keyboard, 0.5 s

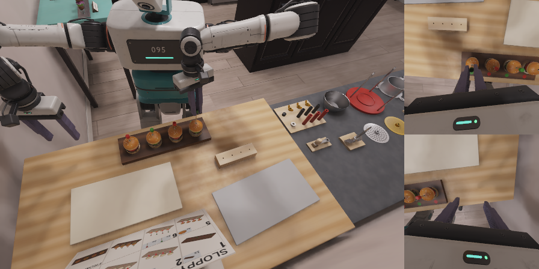R -434 568 346, 0 100 0, -100 0 -7, 74. L 8 573 478, 9 99 -13, -84 0 -53, 13. Base. Camera 736, 4 84 54, 100 -5 0

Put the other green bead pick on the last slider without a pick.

L> f34 s1 x3
